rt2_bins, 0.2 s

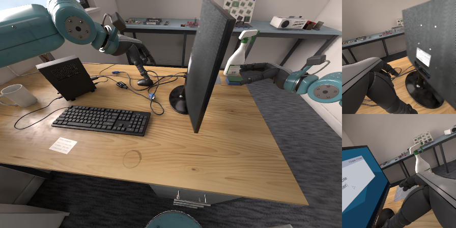R 606 -338 201, 43 82 -37, 89 -46 0, 96, tips 15 -12 123, 21 106 124, 4 106 125. L 623 26 235, -9 -52 -85, -97 22 -3, 61, tips 15 5 124, 15 -99 125, 6 -43 74. Base. Camera 222 -8 441, 65 -7 -75, -10 -99 0

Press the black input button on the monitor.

0 127 127 129 128 128 128 0 128 128 128 128 128 128 128 128 128 120 134 132 128 128 128 66 128 130 128 128 127 128 128 128 128 128 128 128
